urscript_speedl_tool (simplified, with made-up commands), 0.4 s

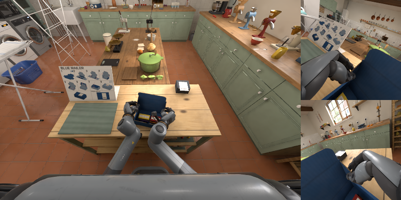R 98 569 365, -19 55 82, 97 -2 24, 1, tips 17 39 123, 25 59 125, 6 55 126, -14 43 56. L -92 568 409, 54 54 64, 76 1 -65, 1, tips 17 -39 124, 25 -59 127, 6 -55 125, -14 -43 57. Head -1 52. Camera 1503, 0 78 62, 100 0 0

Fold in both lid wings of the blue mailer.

right: speedl(in_tool([-0.087, -0.025, -0.012, -0.01, 0.05, -0.02]), a=5)
right: rq_move(255)
right: set_thumb([0.000, 0.000, 0.000])
right: set_index([0.000, 0.000, 0.000])
right: set_middle([0.000, 0.000, 0.000])
right: set_ring([0.000, 0.000, 0.000])
left: speedl(in_tool([-0.089, 0.025, -0.012, 0.00, 0.04, -0.02]), a=5)
left: rq_move(255)
left: set_thumb([0.000, 0.000, 0.000])
left: set_index([0.000, 0.000, 0.000])
left: set_middle([0.000, 0.000, 0.000])
left: set_ring([0.000, 0.000, 0.000])
set_head([0.00, 0.00])
